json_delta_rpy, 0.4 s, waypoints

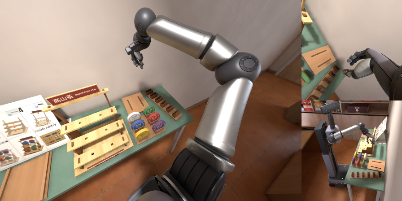R 510 -308 370, -6 -17 -98, 100 -2 -5, 22, tips 13 22 105, 20 57 106, 6 56 105, -9 34 55. Base. Head -39 47. Camera 111 -54 611, 53 -43 -73, -63 -77 0

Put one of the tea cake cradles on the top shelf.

{"arm": {"position": {"x": 1.3, "y": 1.3, "z": 0.7}, "thumb": {"thumb_x": 0.1, "thumb_y": 0.5, "thumb_z": 0.1}, "index": {"index_x": 0.0, "index_y": 0.1, "index_z": 0.0}, "middle": {"middle_x": 0.0, "middle_y": -0.6, "middle_z": 0.1}, "ring": {"ring_x": 0.0, "ring_y": 0.0, "ring_z": 0.1}}, "base": {"forward": -21.1, "left": -99.8, "turn_left": 2.6}}
